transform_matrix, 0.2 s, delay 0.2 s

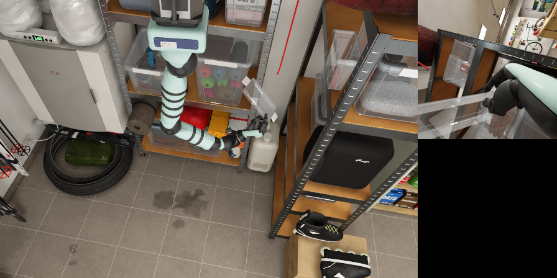R 118 -372 1145, 75 -45 49, -61 -76 22, 0, tips 11 37 122, 21 55 125, 5 45 63, -12 43 55, -28 40 51. Base. Camera -903 -138 2341, 58 2 -81, 7 -100 3
matrix: -0.278 -0.606 0.745 0.118 0.464 -0.764 -0.448 -0.372 0.841 0.221 0.494 1.145; gripper: 0.000; thumb: 0.011 0.037 0.122; index: 0.021 0.055 0.125; middle: 0.005 0.045 0.063; ring: -0.012 0.043 0.055; little: -0.028 0.040 0.051
base: 0.000 0.000 0.000

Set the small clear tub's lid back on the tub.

matrix: 0.126 -0.684 0.719 0.101 0.635 -0.501 -0.588 -0.383 0.762 0.531 0.371 1.195; thumb: 0.025 0.071 0.103; index: 0.019 0.026 0.108; middle: 0.005 0.044 0.063; ring: -0.012 0.042 0.056; little: -0.028 0.041 0.051
